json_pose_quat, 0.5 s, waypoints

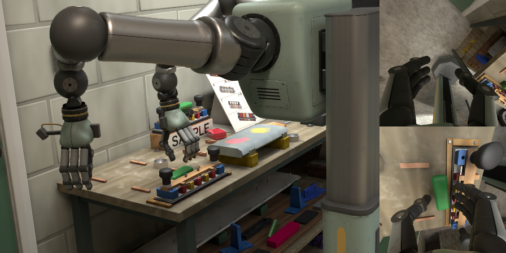R 464 -37 82, -17 -1 -99, -98 -6 17, 48, tips 0 -33 145, 23 32 147, 0 32 147, -23 32 147. L 413 396 157, 0 -2 -100, 50 -87 2, 50, tips 0 34 145, 23 -33 147, 0 -34 147, -23 -33 147. Base. Camera -568 1221 585, 60 -76 -25, -79 -60 -6
{"right": {"position": [0.464, -0.037, 0.082], "rotation": [0.061, 0.727, -0.681, -0.061], "gripper": 0.048, "thumb": [0.000, -0.033, 0.145], "index": [0.023, 0.032, 0.147], "middle": [0.000, 0.032, 0.147], "ring": [-0.023, 0.032, 0.147]}, "left": {"position": [0.413, 0.396, 0.157], "rotation": [0.009, 0.966, 0.258, -0.001], "gripper": 0.050, "thumb": [0.000, 0.034, 0.145], "index": [0.023, -0.033, 0.147], "middle": [0.000, -0.034, 0.147], "ring": [-0.023, -0.033, 0.147]}, "base": [0.000, 0.000, 0.000]}

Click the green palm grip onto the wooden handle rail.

{"right": {"position": [0.462, -0.034, 0.038], "rotation": [0.068, 0.735, -0.672, -0.066], "gripper": 0.039, "thumb": [0.000, -0.027, 0.144], "index": [0.023, 0.026, 0.146], "middle": [0.000, 0.026, 0.146], "ring": [-0.023, 0.026, 0.146]}, "left": {"position": [0.414, 0.396, 0.157], "index": [0.023, -0.034, 0.147], "middle": [0.000, -0.033, 0.147], "ring": [-0.023, -0.033, 0.146]}}
